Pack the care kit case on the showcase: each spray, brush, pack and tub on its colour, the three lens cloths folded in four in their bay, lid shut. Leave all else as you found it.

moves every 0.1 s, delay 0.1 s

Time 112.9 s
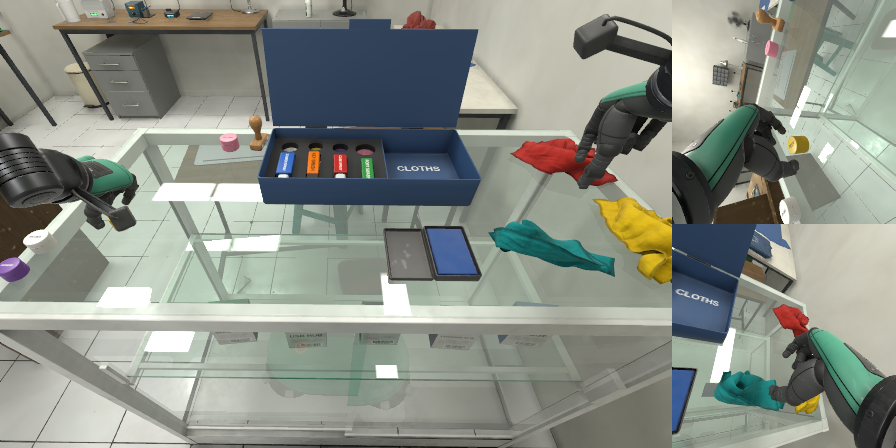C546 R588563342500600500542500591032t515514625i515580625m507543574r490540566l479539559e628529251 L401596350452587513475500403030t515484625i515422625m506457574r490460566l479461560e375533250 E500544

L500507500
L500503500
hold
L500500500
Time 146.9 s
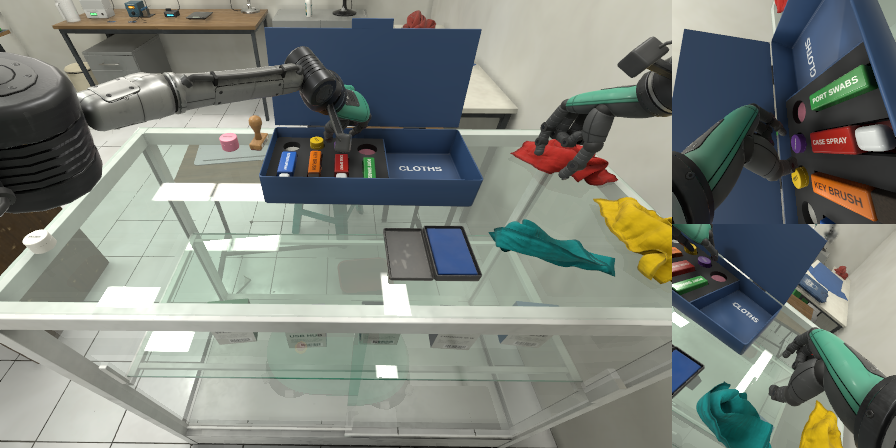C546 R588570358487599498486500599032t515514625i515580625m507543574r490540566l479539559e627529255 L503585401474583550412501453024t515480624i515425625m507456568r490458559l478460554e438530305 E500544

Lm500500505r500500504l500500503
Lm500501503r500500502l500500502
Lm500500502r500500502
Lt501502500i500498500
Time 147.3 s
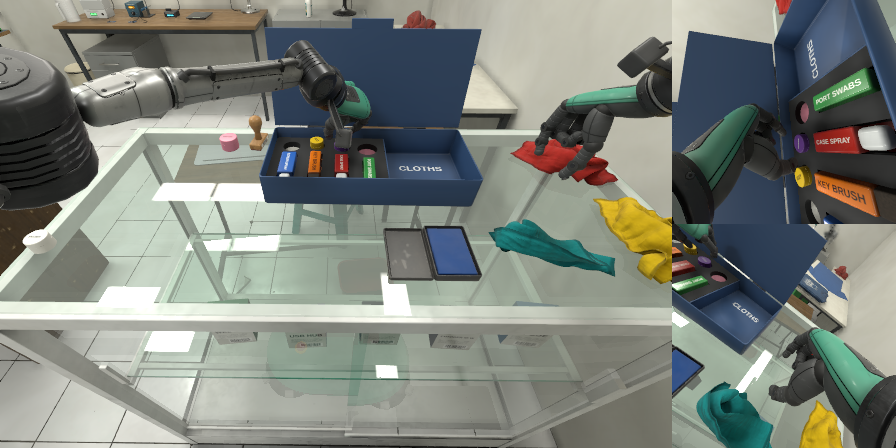C546 R588570358487599498486500599032t515514625i515580625m507543574r490540566l479539559e627529255 L503584401474583549412500453024t514481625i515426625m506457574r490459565l478460558e438530305 E500544

L499495497t501507500i500493500l501500501
L498489494i500494500e493490498
L496483490t500504500e488486497
L494479486l500501501e484483496
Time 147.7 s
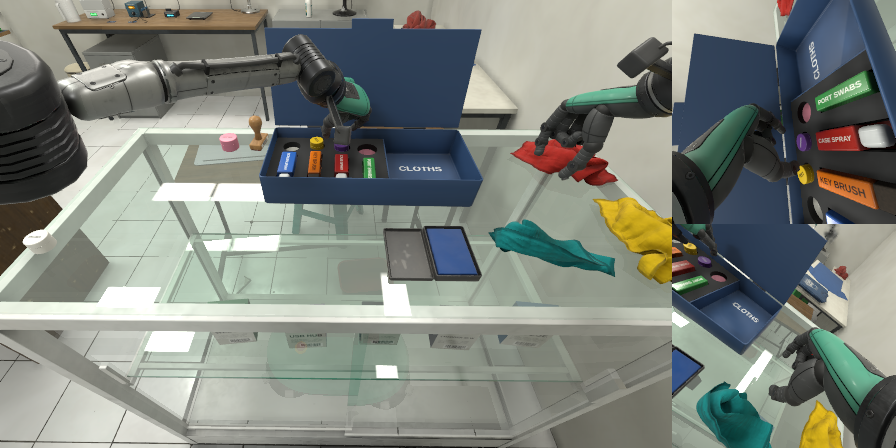C546 R588570358486599498486500599032t515514625i515580625m507543574r490540566l479539559e627529255 L502579398474583550412501453034t515487625i515420625m506456574r490459566l479460559e435526304 E500544

L487478482500499500500
L478478479
L466488478499498500500
L457496479499497500500
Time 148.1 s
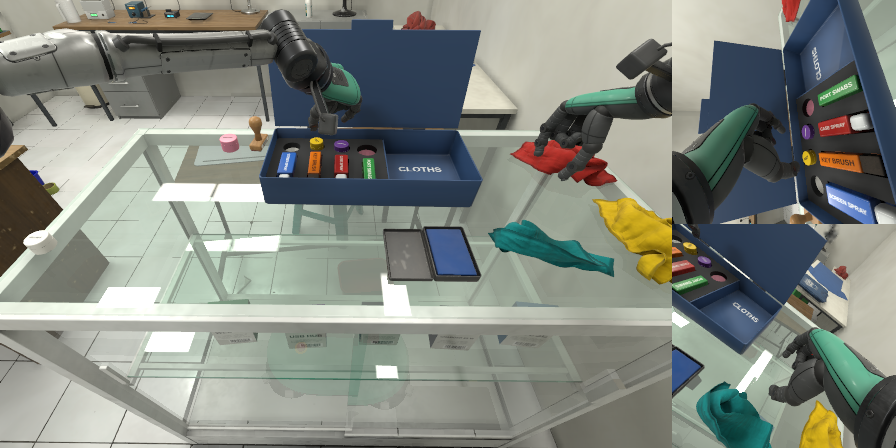C546 R588570358486599498485500599032t515514625i515580625m507543574r490540566l479539559e627529255 L491572389473583549413501451034t515487625i515419625m506456574r490459566l479461560e422520300 E500544

L453502480499497500500
L452503480499497500500e458497477
L452503479499496500500e462497476
L452502479498496500500
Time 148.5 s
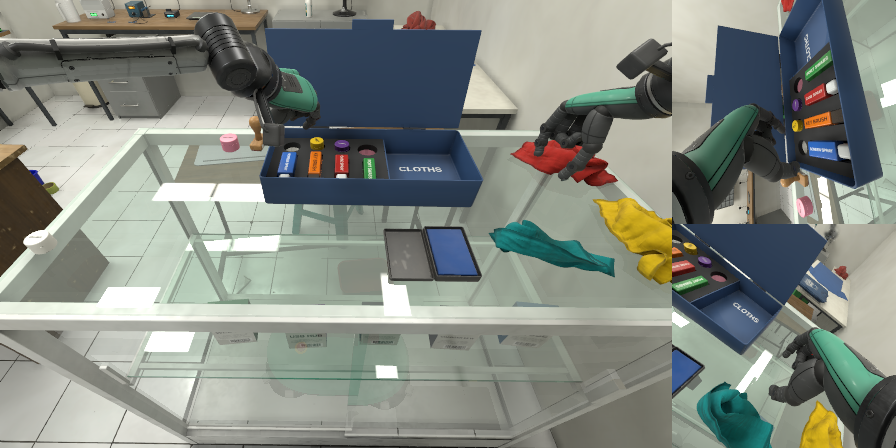C546 R588570358486599498485500599032t515514625i515580625m507543574r490540566l479539559e627529255 L474573381471583548415501447034t515487625i515419625m506456574r490459566l479461560e405519291 E500544

L453502479498497500500
L452503480499497500500
L452503480499497500500
L452503480499497500500e471504465
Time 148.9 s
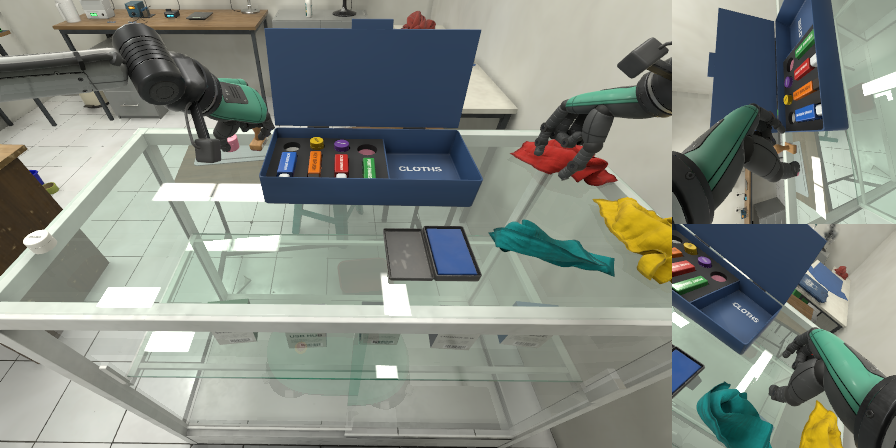C546 R588570358486599498485500599032t515514625i515580625m507543574r490540566l479539559e627529255 L454574372470584546417501444034t515487625i515419625m506456574r490459566l479461560e390522278 E500544

L453502480499496499500
L454502480499496499500
L453502480498497500500
L453502480498497500500
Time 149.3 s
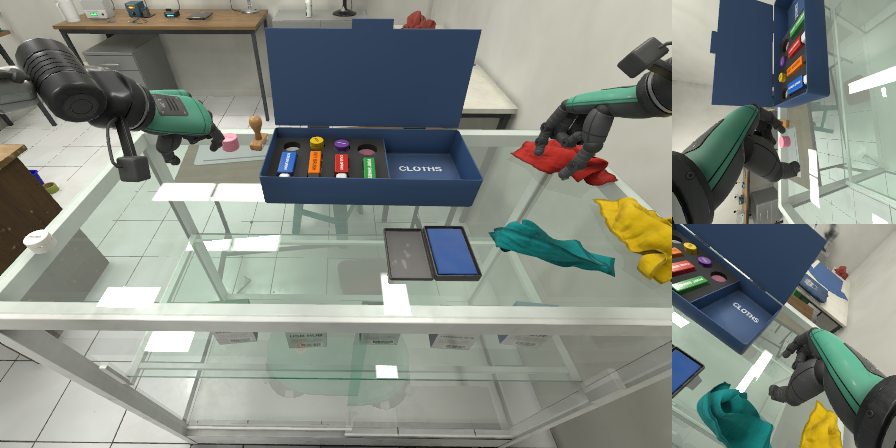C546 R588570358486599498485500599032t515514625i515580625m507543574r490540566l479539559e627529255 L434574364469585543420501440034t515487625i515419625m506456574r490459566l479461560e380526262 E500544

L453502480499497500500
L453502480499497500500
L454502480499496500500
L454502480499496500500
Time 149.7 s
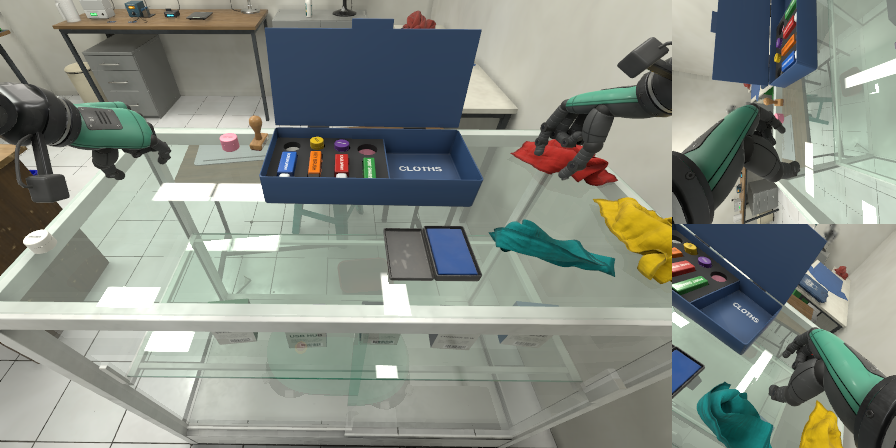C546 R588570358486599498486500599032t515514625i515580625m507543574r490540566l479539559e627529255 L414575355467585541423501436034t515487625i515419625m506456574r490459566l479461560e374532246 E500544

L453503480499497500500
L453502480499497500500
L453502480499497499500
L453502480499497499500
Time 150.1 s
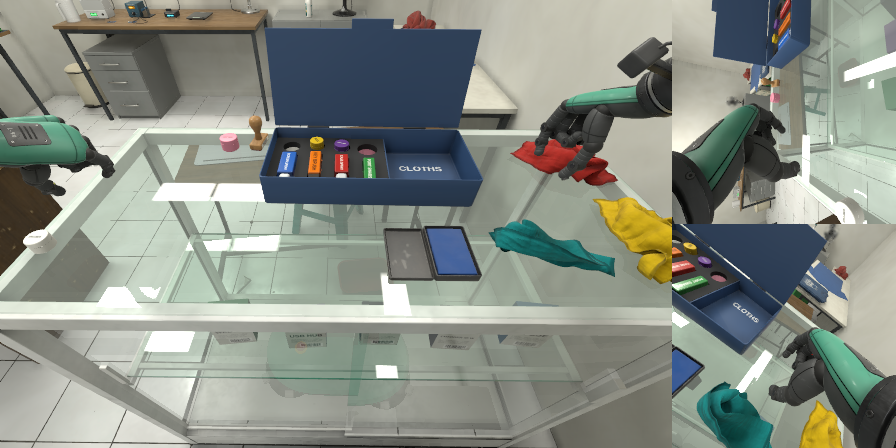C546 R588570358486599498486500599032t515514625i515580625m507543574r490540566l479539559e627529255 L392576345466586538426501432034t515487625i515419625m506456574r490459566l479461560e373537231 E500544

L453503480499496500500e502512474
L456505481499496500500e503514479
L464514485
L474523490500499500500
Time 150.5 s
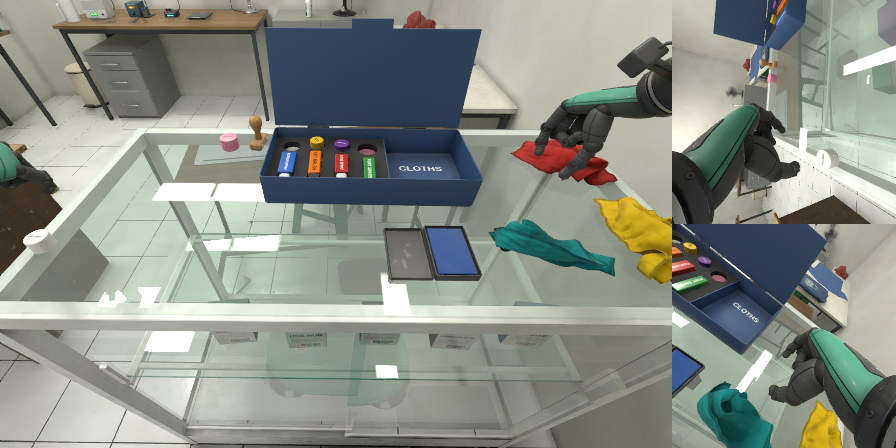C546 R588570358486599498486500599032t515514625i515580625m507543574r490540566l479539559e627529255 L376579338465586536429501429034t515487625i515419625m506456574r490459566l479461560e374542222 E500544

L486529495
L495527499500499500500
L500521500
L501515500
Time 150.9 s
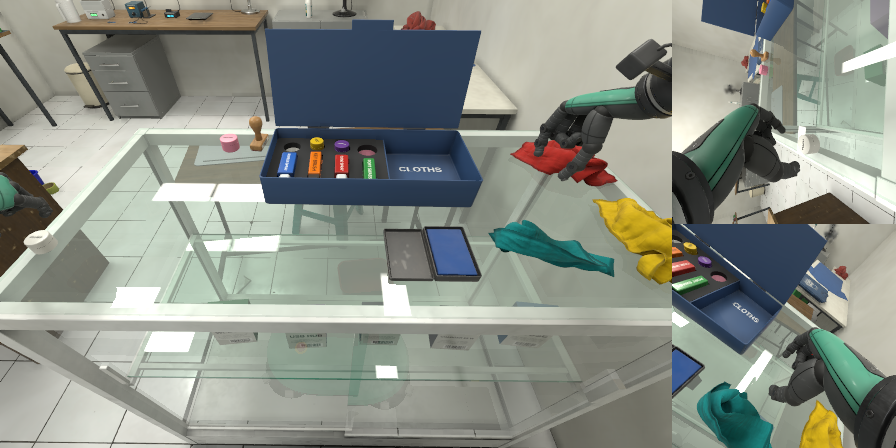C546 R588570358487599498486500599032t515514625i515580625m507543574r490540566l479539559e627529255 L372591336464586536430500429034t515487625i515419625m506456574r490459566l479461560e374543221 E500544

L501508500
hold
hold
hold
L500502500
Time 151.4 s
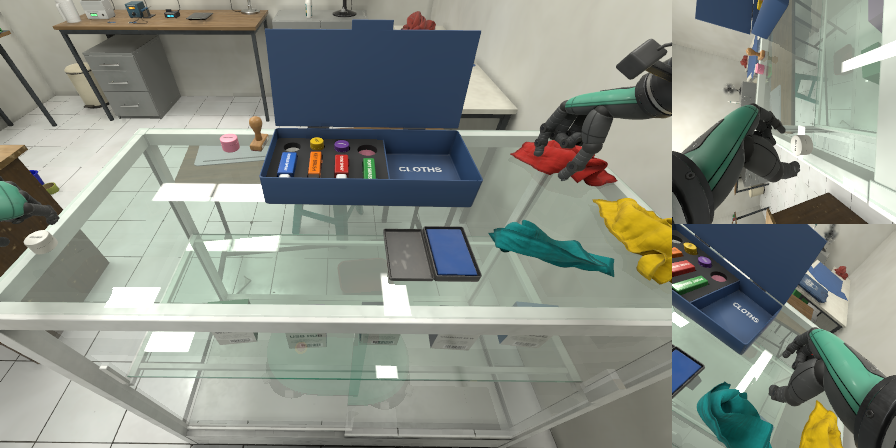C546 R588570358487599498486500599032t515514625i515580625m507543574r490540566l479539559e627529255 L372593336464586536430500429034t515487625i515419625m506456574r490459566l479461560e374542221 E500544

L500505500
L500509499499500500500
L500511499
L500510500
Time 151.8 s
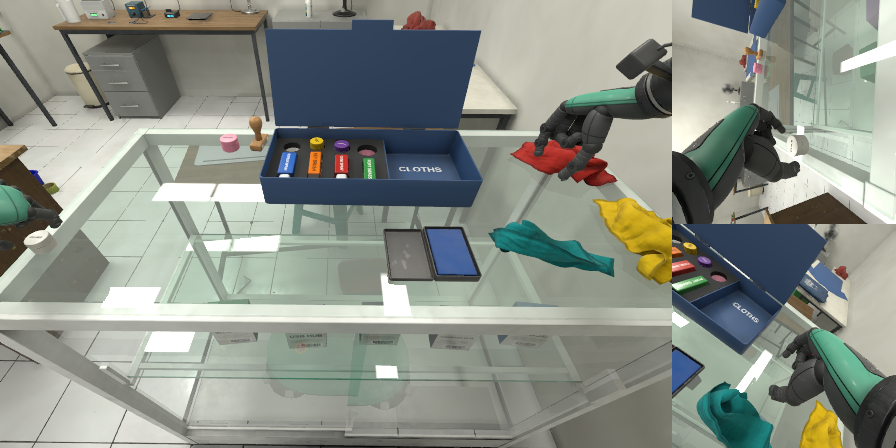C546 R588570358487599498486500599032t515514625i515580625m507543574r490540566l479539559e627529255 L372596336464587535430500429034t515487625i515419625m506456574r490459566l479461560e374542221 E500544

L500508500
hold
hold
hold
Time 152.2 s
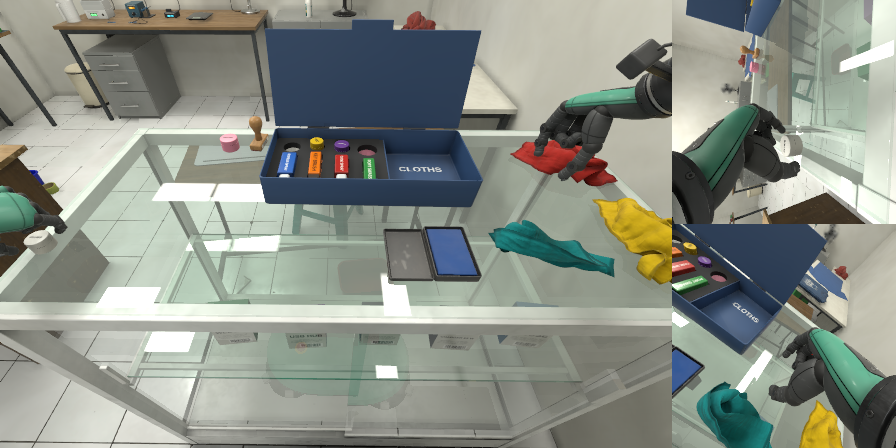C546 R588570358487599498486500599032t515514625i515580625m507543574r490540566l479539559e627529255 L372598336464587535430500429033t515486625i515420625m506456574r490459566l479461560e374542222 E500544

Lt500495500i500505500
hold
Lt500495500i500505500
Lt500495500i500505500
Li500505500
Lt500496500i500505500
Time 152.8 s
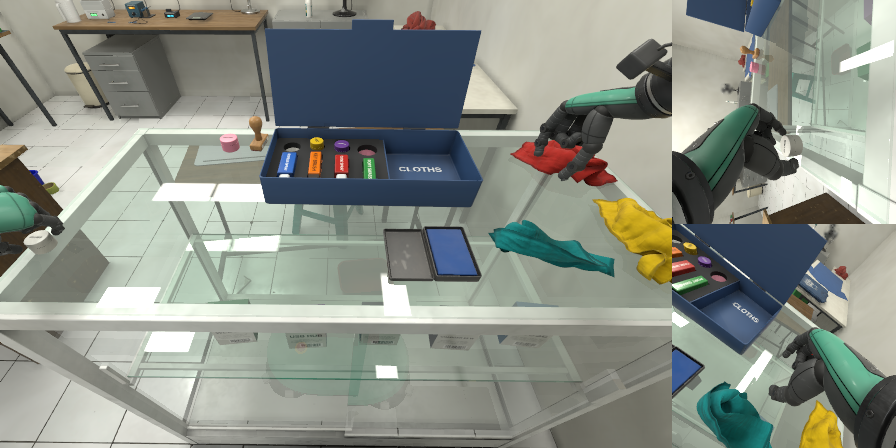C546 R588570358487599498486500599032t515514625i515580625m507543574r490540566l479539559e627529255 L372598336464587535430500429023t515480625i515427626m506456574r490459566l479461560e374542222 E500544

Lt500495500i500505500
Lt500495500i500505500
Lt500499500i500503500
Lt500496499i500505499
Lt500491498i501509498m500500497r500500498l501499498
Lt501487497i502512497r500500497
Lm500500497l501500497
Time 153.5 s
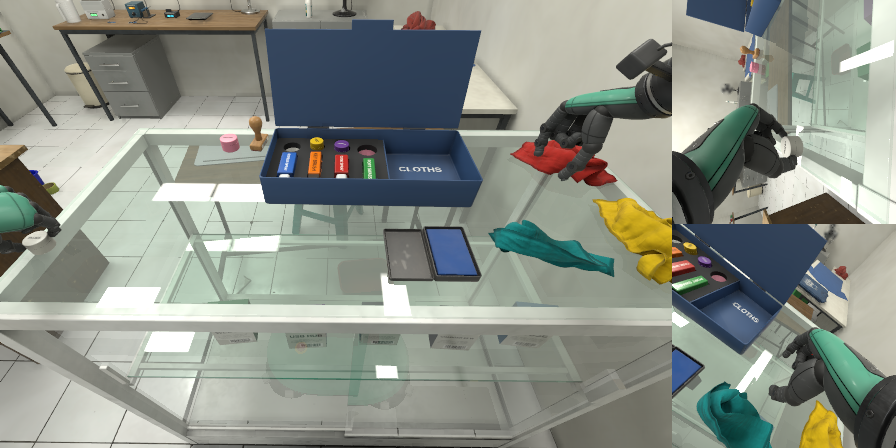C546 R588570358487599498486500599032t515514625i515580625m507543574r490540566l479539559e627529255 L372598336464587535430500429018t515477625i515431626m506456572r490459565l479461559e374542222 E500544

Lt501487497i501513497m500500497r500500497l501500497
Lm500500497r500500497
Lm500500497r500500497l500500498
Lm500500497r500500497l500500498
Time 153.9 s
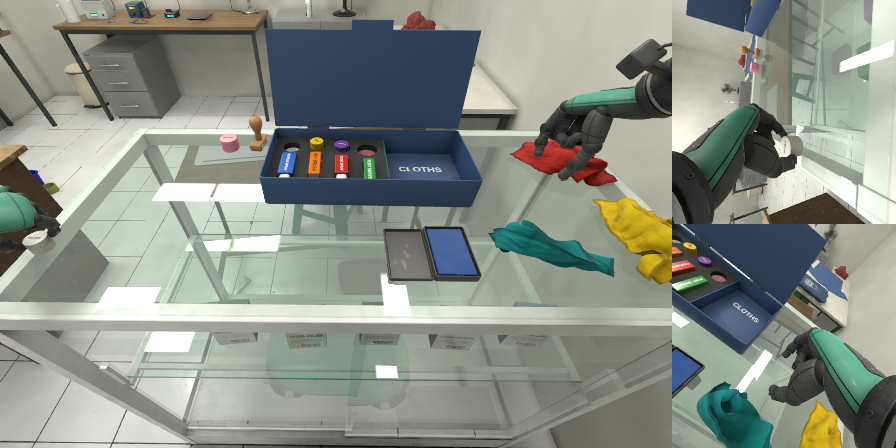C546 R588570358487599498486500599032t515514625i515580625m507543574r490540566l479539559e627529255 L372598336464587535430500429017t515476624i515431626m506456568r490460561l479461555e374542222 E500544

L500497500
L500491500m500500497r500499497l500499498
L500484500
L500477500
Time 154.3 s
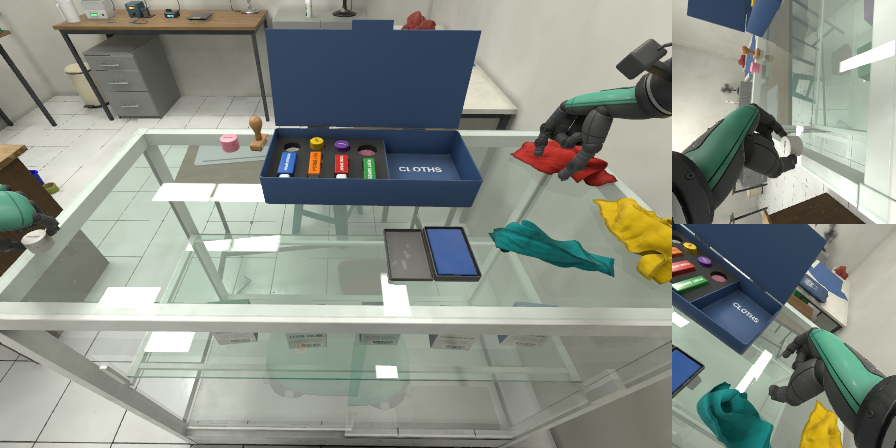C546 R588570358487599498486500599032t515514625i515580625m507543574r490540566l479539559e627529255 L372596336464587535430500429017t515476624i515431625m506456565r490459558l479460553e374542221 E500544

L501471500m500499498r499499498l500499499
L501464500e500501501
L508462504e499499507
L519463511500501500500e498496514
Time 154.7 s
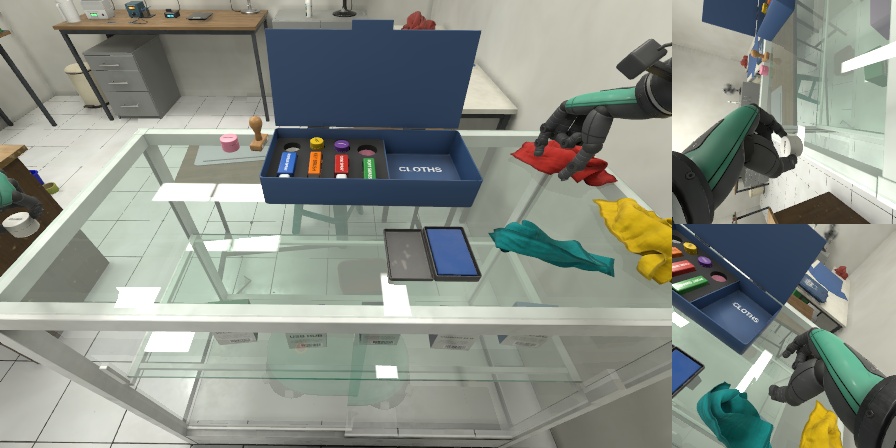C546 R588570358487599498486500599032t515514625i515580625m507543574r490540566l479539559e627529255 L373583336464587535430500429017t515476624i515431625m506455563r490458556l478459552e374542222 E500544

L530471518
L538483524
L543494526499501500500
L544497527
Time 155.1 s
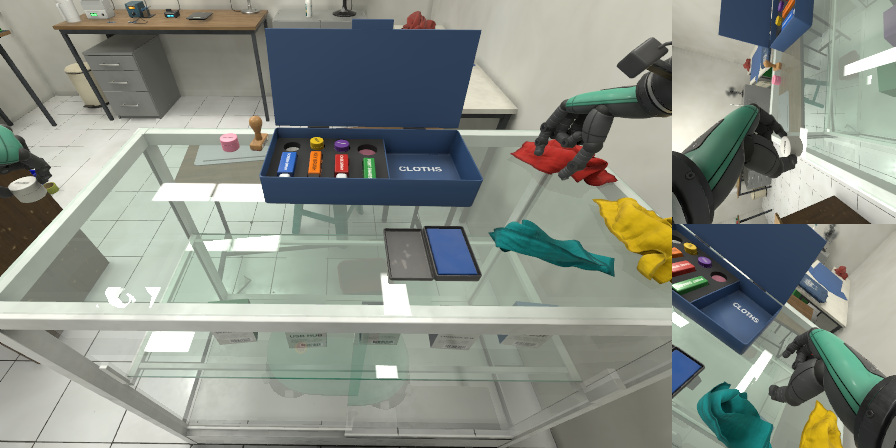C546 R588570358487599498486500599032t515514625i515580625m507543574r490540566l479539559e627529255 L386573345465587535429500429017t515476624i515431625m506455563r490458556l478459552e373537232 E500544

L543498526500501500500
L543498526501501500500
L543498526501501500500
L544498526501502500500
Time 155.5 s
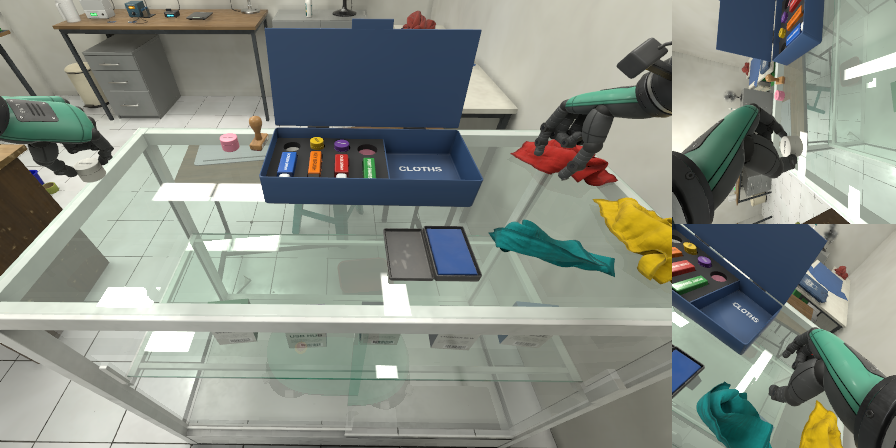C546 R588570358487599498486500599032t515514625i515580625m507543574r490540566l479539559e627529255 L407572358465587536428499431017t515476624i515431625m506455563r490458556l478459552e375531248 E500544

L544498526t499488497r500499500l500499499e513483538
L544498526500501500500
L543497526500501500500
L543499526
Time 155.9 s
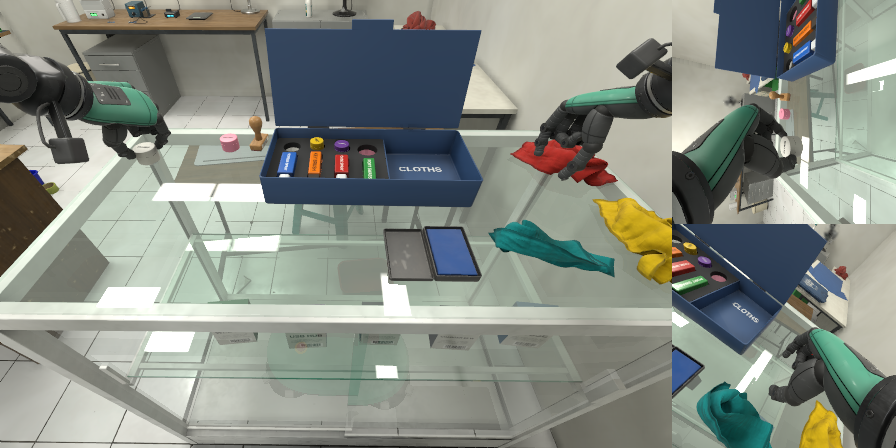C546 R588570358487599498486500599032t515514625i515580625m507543574r490540566l479539559e627529255 L425571369466587536427499432018t514476624i515431625m506455563r490457556l478458551e381525264 E500544

L543498526501501500500
L543498526501501500500t502488498e527491536
L543498526e530489534
L544497526500502500500
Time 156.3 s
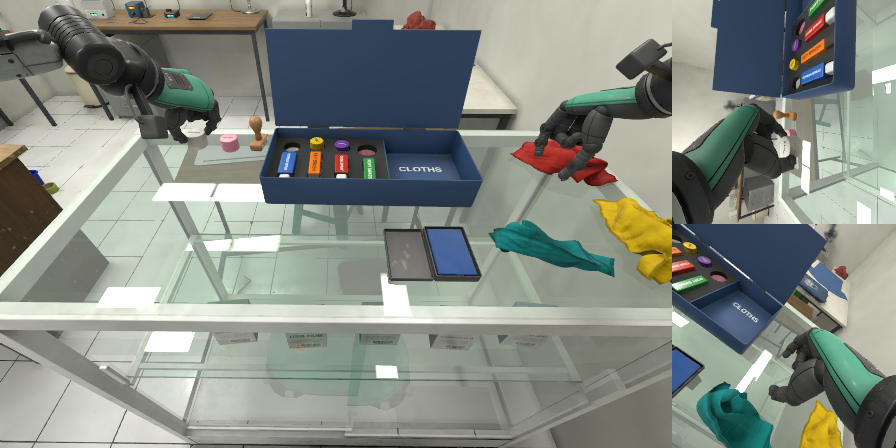C546 R588570358487599498486500599032t515514625i515580625m507543574r490540566l479539559e627529255 L441571379466587536426499433018t514476624i515431625m506455563r490457556l478458551e393520280 E500544

L544496526
L543498526
L543499526501501499500
L543499526e541501525
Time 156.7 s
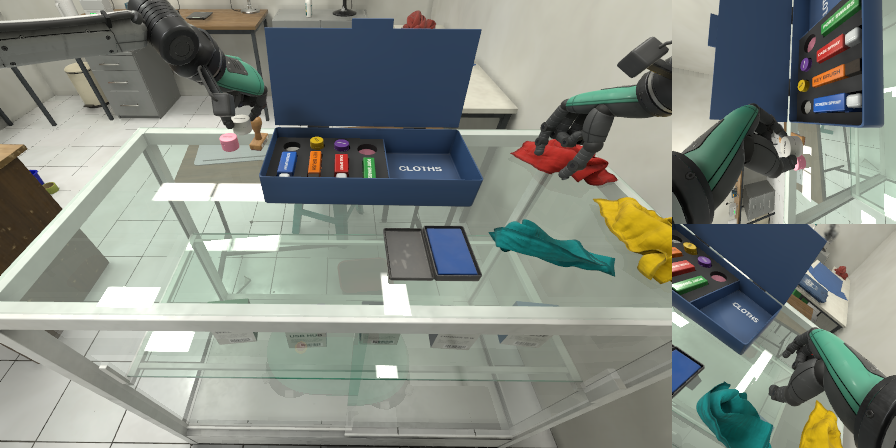C546 R588570358487599498486500599032t515514625i515580625m507543574r490540566l479539559e627529255 L460570391467587536425499434018t515476625i515431625m506455563r490457556l478458551e408519293 E500544

L538505524501501500500e540502521
L529516520
L517526515501501500500
L505528509
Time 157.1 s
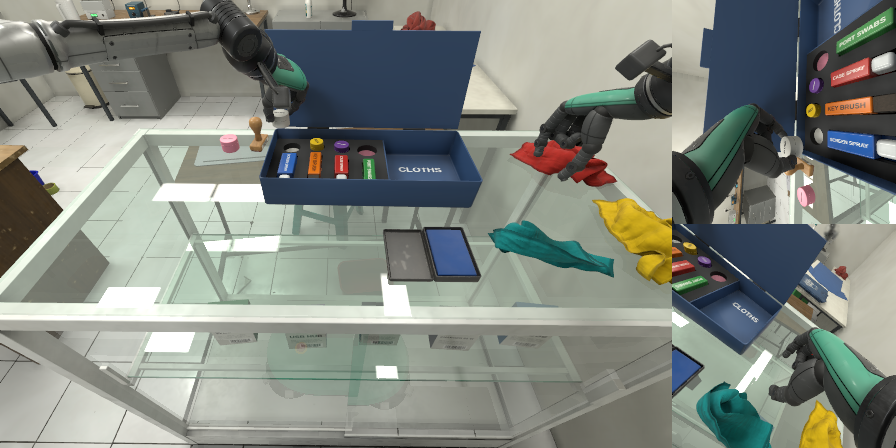C546 R588571358487599498486500599032t515514625i515580625m507543574r490540566l479539559e627529255 L474575400467587537424499435018t515476625i515431625m506455563r490457556l478458551e423523301 E500544

L499524505
L498518503
L499512502
hold
